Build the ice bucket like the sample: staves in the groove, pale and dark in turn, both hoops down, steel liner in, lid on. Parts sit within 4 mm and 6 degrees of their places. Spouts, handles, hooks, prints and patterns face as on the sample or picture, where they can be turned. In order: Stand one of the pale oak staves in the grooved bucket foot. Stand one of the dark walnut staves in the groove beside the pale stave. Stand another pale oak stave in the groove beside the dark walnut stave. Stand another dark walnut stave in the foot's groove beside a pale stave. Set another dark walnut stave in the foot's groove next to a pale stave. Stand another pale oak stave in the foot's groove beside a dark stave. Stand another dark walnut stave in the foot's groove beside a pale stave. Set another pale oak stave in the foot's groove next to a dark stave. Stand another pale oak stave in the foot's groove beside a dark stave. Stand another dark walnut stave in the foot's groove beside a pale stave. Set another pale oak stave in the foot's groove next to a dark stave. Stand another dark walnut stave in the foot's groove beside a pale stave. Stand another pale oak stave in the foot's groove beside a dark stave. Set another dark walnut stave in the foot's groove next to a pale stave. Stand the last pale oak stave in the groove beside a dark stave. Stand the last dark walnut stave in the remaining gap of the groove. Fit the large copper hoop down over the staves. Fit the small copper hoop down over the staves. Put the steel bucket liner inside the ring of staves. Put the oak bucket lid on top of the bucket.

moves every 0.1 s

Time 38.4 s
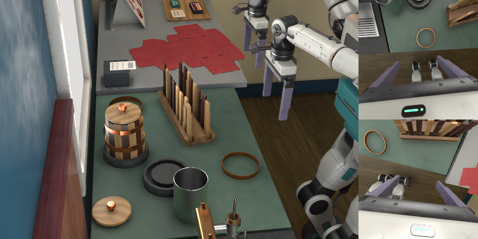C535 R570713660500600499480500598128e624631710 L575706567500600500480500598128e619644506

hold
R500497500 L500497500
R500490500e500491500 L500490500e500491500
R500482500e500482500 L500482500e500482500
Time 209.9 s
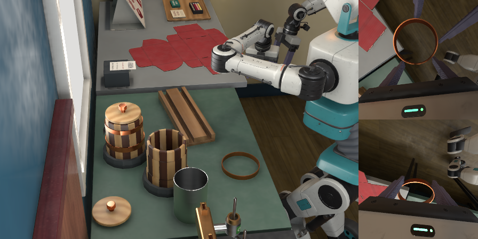C535 R609759719477597492534500406095e694667736 L589759699507597523595500469095e541695622

L503498502 B441497546
R498499495 B437497549
L503497503 B436497550
B436497550
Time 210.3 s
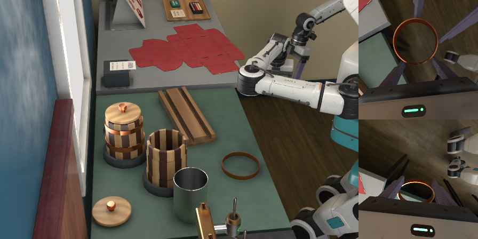C535 R614759691478597488548500412095e695667721 L598759668504597524599500483095e561695585

B439497548
B444498545
B450498540
B458498533
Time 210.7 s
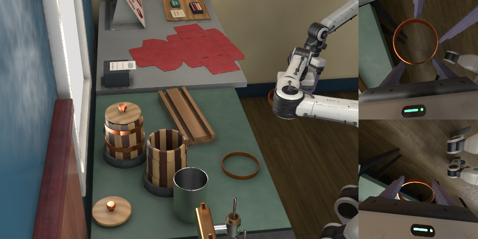C535 R622759666480597486560500420095e699667707 L609759641500597524600500497095e585695554

B468499525
R499500497 B479500517
R499500497 L501499506 B491500508
B502500504
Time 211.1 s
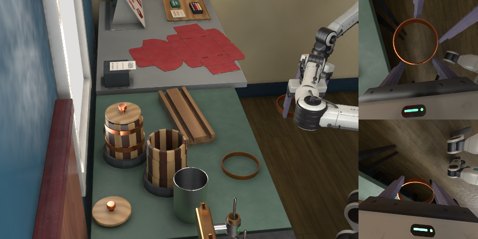C535 R626759657481597485564500423095e701667702 L615759631499597524600501503095e596695543

B513500509
L501499504 B524501517
B534501525
B543501532
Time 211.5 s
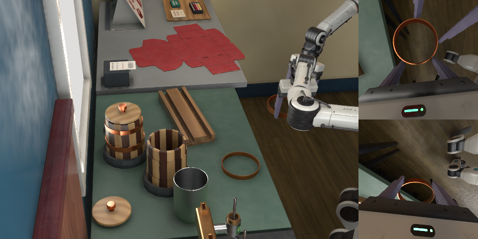C535 R614759657481597484568500426095e686667706 L604759631498597524600501508095e589695542

R499500495 B551502538
B557502543
L500499503 B561503546
B564503548
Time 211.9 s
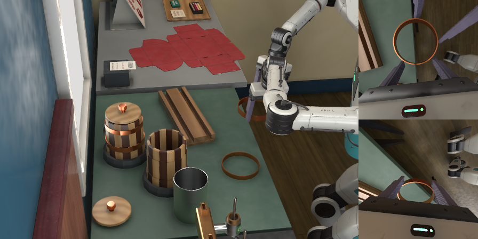C535 R581759654484597481577500436095e647667712 L575759627495597524598500520095e571695536

B565503548
B563503548
R501499495 L501498504 B560503545
B555502541
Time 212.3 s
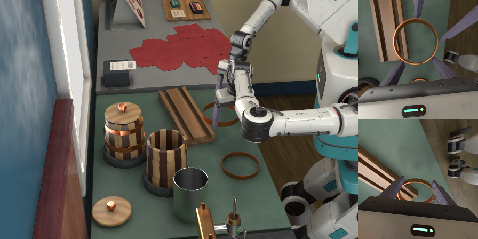C535 R545759645487597479585500448095e601667712 L543759617491597523594500534095e553695527

B548501536
B540501531
B531501523
B521501515
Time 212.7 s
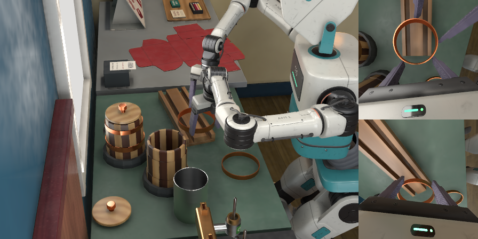C535 R522759637489597478590500456095e572667708 L522760609489597522590500543095e541695520

R503499497 L501497506 B510500507
hold
hold
hold
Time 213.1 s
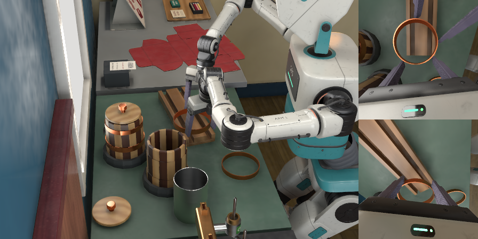C535 R520759636489597478590500457095e568667708 L520759608489597522590500544095e540695519

R501499495
hold
hold
R502493495 L500493504
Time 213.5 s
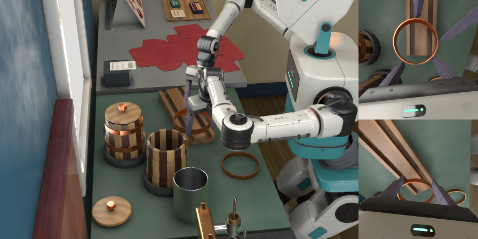C535 R520759636489597478590500457095e568667708 L520759608489597522590500544095e540695519

R502486495 L500486504
R502475495 L500474504
R502464493 L500463502
R502456488 L500455498
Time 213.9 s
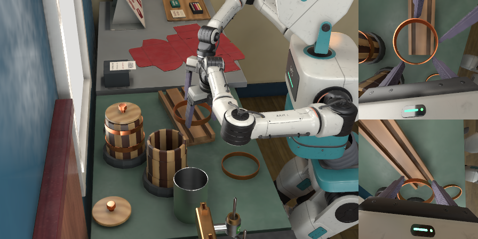C535 R520747635489597478590500457095e571664709 L520747607489597521590500544095e540690519

R502454482 L500453492
R502458472e499480484 L499457481502502501500
R502465462498499500500 L499464471
R502476453 L499476463502502500500e515491465
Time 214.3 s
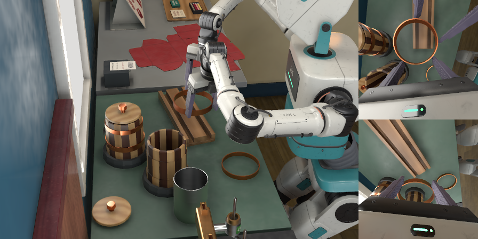C535 R520730624489597478590501456095e570656702 L520731596489597522590501543095e543683512

R501487448498499500500 L498486458502502500500
R496494446498500500500 L493493455502503500500
R491496447 L487496456
R484498448498499500500 L482498457501502501500
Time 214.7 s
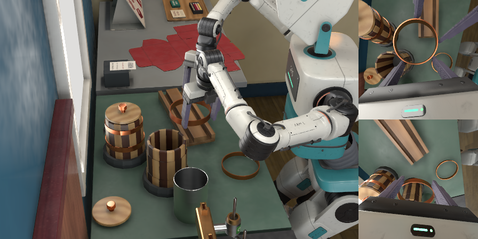C535 R516728603488597479589501454095e562652685 L515728575490597522591500541095e550684496

R480499450498500500500e482504455 L478499459501503501500
R476500452e485506455 L473500461
R474500455497500501500 L471501464501502501500
R474501459 L472501468501502501500
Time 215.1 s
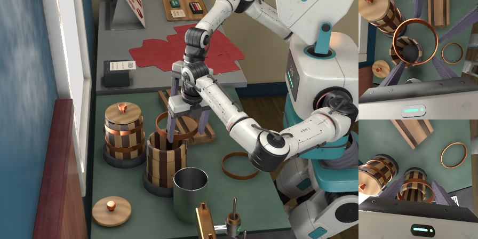C535 R505729585488597479588500452095e555654665 L504729557491597523592500539095e556687488

R476501465 L474501473501502501500
R483500474498499501500 L481501482
R490500482 L489500491
R496499489 L495499498
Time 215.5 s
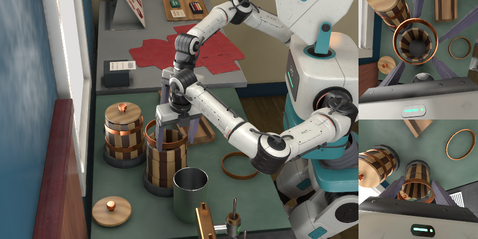C535 R498729577488597479587500451095e551660652 L496729549491597522592500538095e556688487

hold
hold
L500498504
R501499496 L500499504
R501502496 L500502504
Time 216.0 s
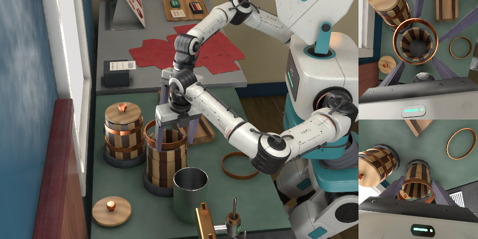C535 R498730577487597479587501451095e551660652 L496730549490597522592500538095e556688487

R501507495 L500506504
R500512495 L500511504502502500500
R501516495 L500516504e502505497
R501519495 L500519504e502505497
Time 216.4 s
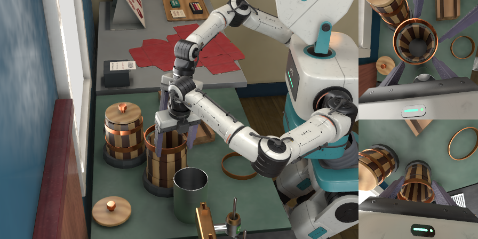C535 R498736576487597479587501451095e550662652 L496736548491597523593500538095e557690486

R502520496 L501520504
R501517496 L501517504
R501512496 L501511504
R501506496 L501505504
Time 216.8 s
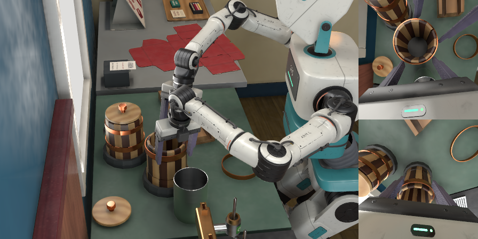C535 R498742576487597478587500451095e549665652 L496742548491597523593500538095e558693485

hold
hold
hold
R502500496 L501500505
R502501497 L501501505
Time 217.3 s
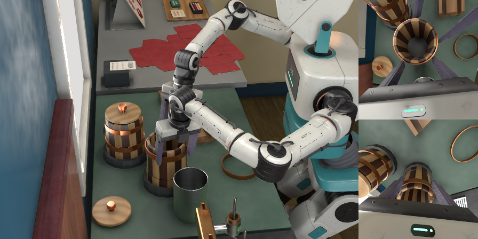C535 R498743577487597479587501451095e549665652 L496743548491597523593500538095e558693485

R501501496 L501502505
R501502496 L501502504
R501502496 L501502504
R501502496 L501502505
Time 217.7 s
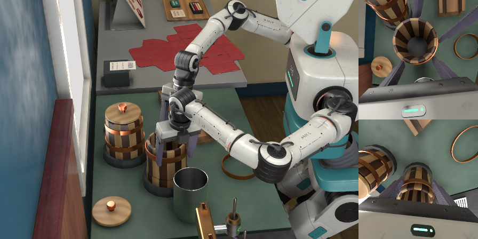C535 R498744577487597479587501451095e549665652 L496744548491597523593500538095e558693485

R501502496 L501502504
R501502496 L501502504
R501501496
hold
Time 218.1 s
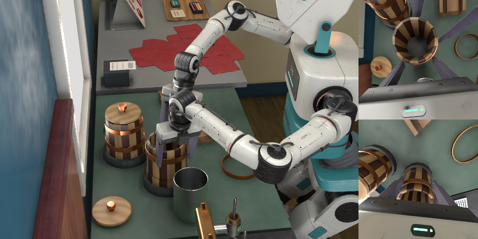C535 R498745577487597478587501451095e548666652 L496745548491597523593500538095e558694485

hold
R501505496 L501504504
R501511496 L501511504
R501519496499499500500 L500519504
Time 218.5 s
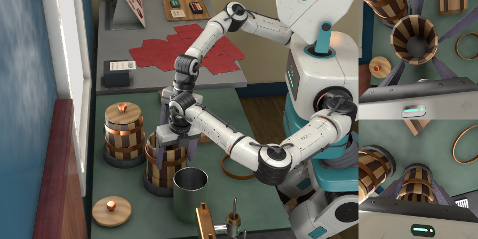C535 R498747577487597478587501451095e548667652 L496747548491597523593500538095e558695484

R501524496 L500524504
R501526496 L501526504
R501524496 L501524504
R501519496 L501518504
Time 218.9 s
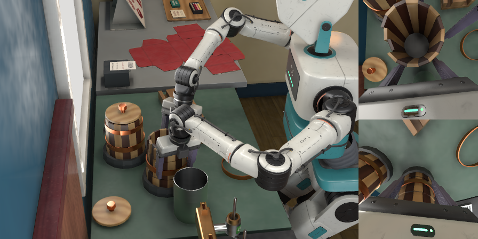C535 R498759576487597478587501451095e546672652 L496758548490597523593500537095e559699484

R501512496 L501513504
R502509497 L501508505501501500500
hold
L500503503
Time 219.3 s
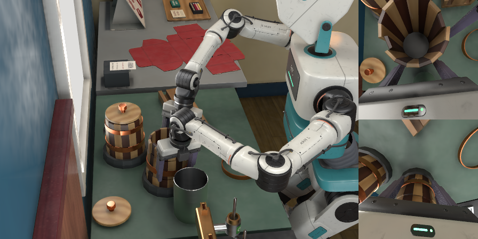C535 R498761577487597479587501451095e546673651 L496761549490597523593500537095e559701484

hold
R500500495498499500510 L500502502501501500510
R501500499498498500500 L501502498
R502499503498497500500 L501500494501502500500
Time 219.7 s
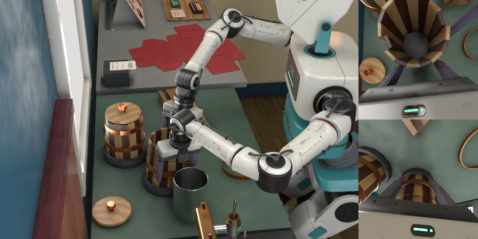C535 R498761577487597478588501452095e546673652 L496761548491597524593500536105e559701483

R501494504499497499500 L500494495500502500500
R499488502 L499487500e498491501
R497485497 L498484506
R496485494 L497486508
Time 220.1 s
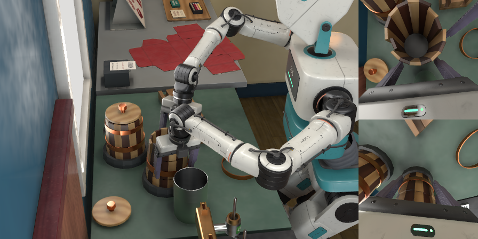C535 R498756577488597477589500454105e546672653 L496756549491597524594500535105e559698483

R496494494 L497495507
R497505496 L498505505
R499512497 L499511503
R500512499 L500512501
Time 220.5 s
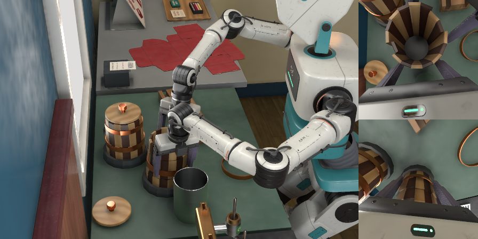C535 R497757576488597477589500453105e546673651 L495758551491597524594500535105e558699485

R501513499 L500513500
R500514498e500504497 L499513499
hold
L499512499
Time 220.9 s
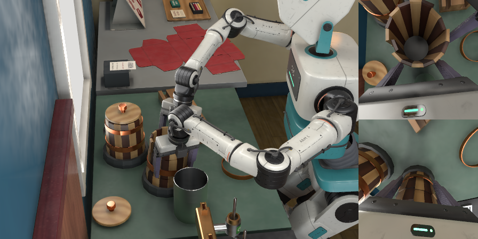C535 R497758576485596478588503453105e546673650 L495758551491596526594500535105e558700485

R501508498 L499508499
R501503499 L499503499
R502500501 L500500497
R503499503 L501498495
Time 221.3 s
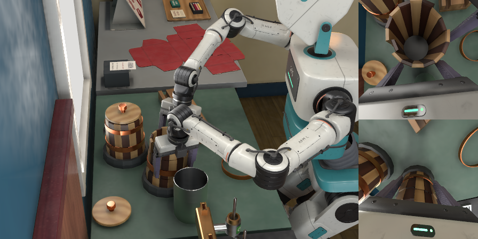C535 R497758576487597478589501454105e546672651 L495758550492597525594499535105e558700485

R503499503 L501498495
L500498498
hold
hold
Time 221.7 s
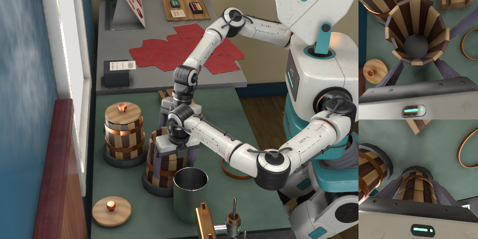C535 R497758576488597477589500454105e546672652 L495757549491597524594500535105e558699484

R500495501 L500495499
R500490501 L500490498
R499486499 L499486499
R498486497 L498486501
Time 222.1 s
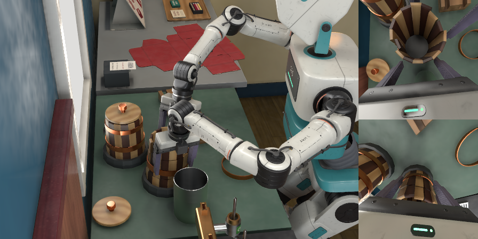C535 R497753576488597477589500454105e547671652 L495753549491597524594500535105e558698484

R498494495 L498494504
R497503494 L498504506
R498509496 L498509504
R499511499 L499511501
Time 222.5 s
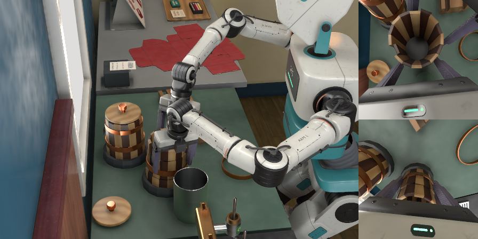C535 R496754575488597477589500454105e547672650 L494754551491597524594500535105e557698486

R500511500 L500511500
R500511500 L501511499
R500512500 L501514499e501502499
R500513499 L499514500
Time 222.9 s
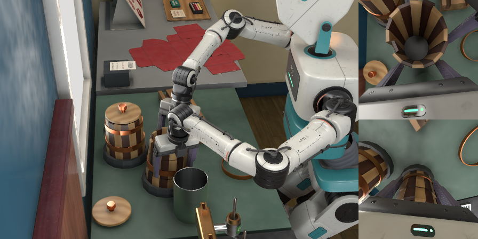C535 R496758575487596477589501454105e546673650 L495758551491597524594500535105e558699485

R500514499 L498512499
R500516499 L499515499
R501516499 L499515499
R501515499
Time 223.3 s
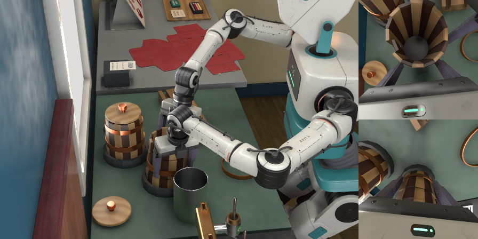C535 R496758575484596477588504453105e546673650 L495758551491596526594499535105e558700485

R501510499 L498509499
R501504499 L498503499
R502501501 L499500496
R503499504 L500498494
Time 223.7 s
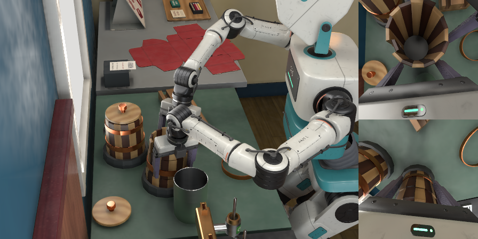C535 R496758575486597478589502454105e546673650 L495758550492596525594499535105e558699485

R503499504 L500498495
hold
L500499500
hold
R500499500 L500499500
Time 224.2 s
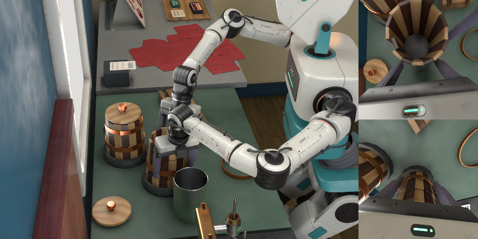C535 R497757576488597477589500454105e546673651 L495757549491597524594500535105e558699484

R501495501 L500495499
R501490501 L501490499
R500487499 L500487501
R498487497 L498487503
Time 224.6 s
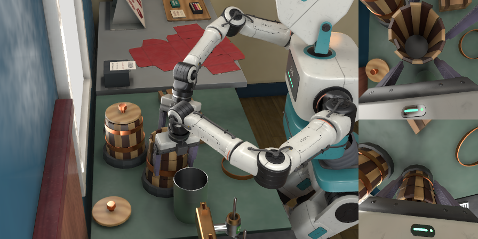C535 R497754576488597477589500454105e547671652 L495754549491597524594500535105e558698484

R497495495 L498495505
R498505495 L498504505
R499510497 L499510503
R499511500 L500512501
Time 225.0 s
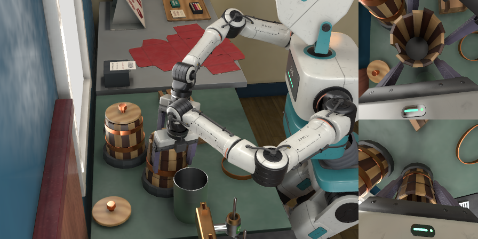C535 R496754574488597477589500454105e546672650 L494754551491597524594500535105e557698486

R500511500 L500512500
R500512500 L500511499
R500512500 L500511500
R500513500 L499512500
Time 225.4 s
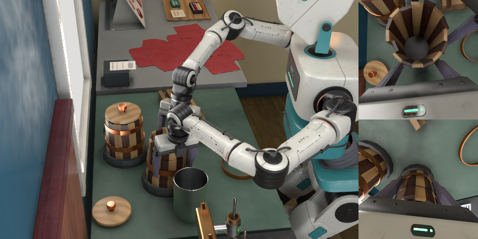C535 R496758574487596477589501454105e546674650 L495758551491597524594500535105e557700485

R500516500 L499515499
R500518500 L498518499e500502500
R500518500 L498518499
R500516500 L498515500
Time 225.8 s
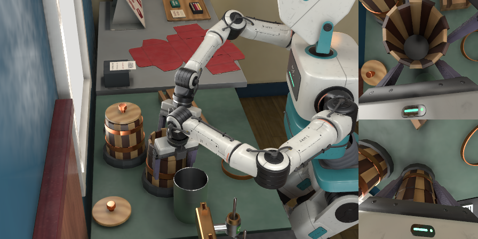C535 R496759574485596476588502453105e546674650 L495760550492596526593498536106e558700485

R502509502 L499504502
R503502502 L499497502
R504498504 L500494500
R505496505 L502493497
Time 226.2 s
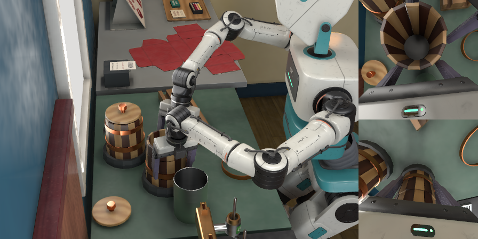C535 R496759575488597477589500454105e546674650 L494759550492597524594499535105e557699485

hold
hold
R500500500 L499500500
hold
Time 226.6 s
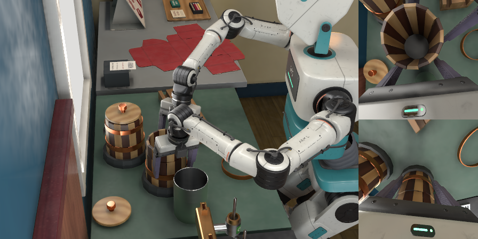C535 R497758576488597477589500454105e546674651 L495757549491597524594500535105e558699485

hold
hold
R499496500 L500494500
R501492500 L500486500
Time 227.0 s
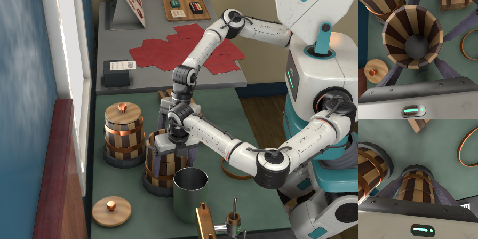C535 R497756576488597477589500454105e546673651 L495755549491597524594500535105e558698485

R507491502500499500500 L500474500
R514492505500498500500e504485509 L501463500
R521496508500497500500 L502452500
R528501510500496500500 L507448499500502500500
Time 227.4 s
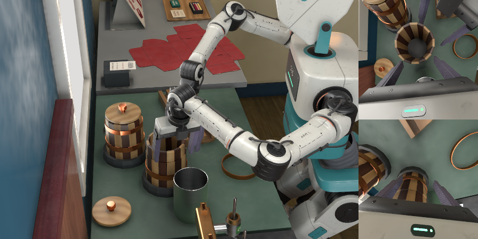C535 R504754578489597477590500457105e548668655 L496737549491597524594500535105e557692485

R535506513500496500500 L524461496500506499500
R539509514500495500500 L542480493499510499500e519492482
R541510514500494500500 L551503493499513500500e527501475
R541511514501494499500 L553520495500514500500e529509475
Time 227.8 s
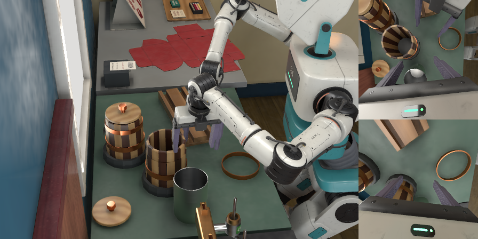C535 R522758584490596476593501464105e551662664 L514732547494597524598501519105e564689479

R541511514501494499500 L552529501500514499500
R541511514500495499500 L551533509500514499500
R542511515500495499500 L548534518500514499500
R541510514500494500500 L545533524500513499500
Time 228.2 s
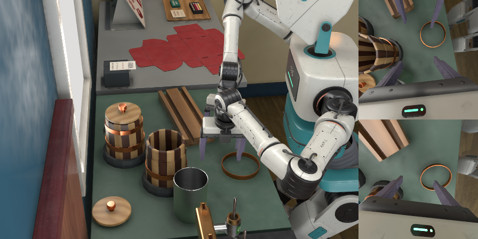C535 R540762590492597475596500472105e554657669 L536746552499597525600501498105e574694472

R537510513500495500500e508488501 L542533527500513498500
R534509512500495499500e507489499 L538533528501513499500
R529508510500496499500e505492498 L528534522501510499500
R524506508500497500500 L518533513501505499500
